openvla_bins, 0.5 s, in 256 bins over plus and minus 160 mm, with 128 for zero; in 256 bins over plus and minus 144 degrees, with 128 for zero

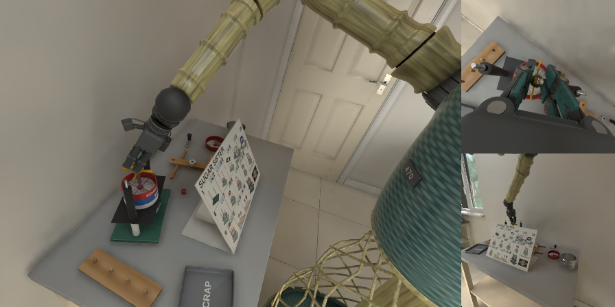R -285 24 678, -61 63 47, -2 -62 79, 22. Base. Camera 720, 14 -78 -61

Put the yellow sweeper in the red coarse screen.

121 165 157 128 128 128 0 128 128 128
